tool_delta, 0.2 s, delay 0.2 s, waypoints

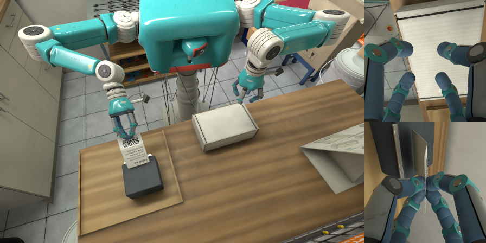R -195 518 268, 24 57 -79, -56 -58 -59, 1, tips 0 -6 122, 8 0 120, 0 8 121, -6 0 122. L 214 518 426, 1 100 0, 80 -1 -60, 40, tips 0 27 123, 27 0 123, 0 -26 123, -26 0 123. Base. Camera 1488, -3 85 53, 100 4 0

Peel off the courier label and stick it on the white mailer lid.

R508508488500500501499t500508495i493500496m499492496r511500493 L500500499500500500501t500500500i500500500m500500500r499500500 B499500500
